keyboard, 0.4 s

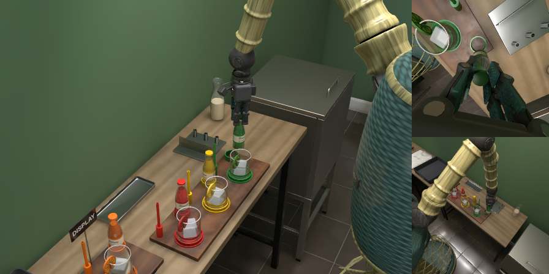R 117 927 1455, 0 100 1, -17 -1 99, 22. Base. Camera 1946, 0 57 82, 100 0 0

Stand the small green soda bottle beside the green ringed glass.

> a24 f10 s15 x8
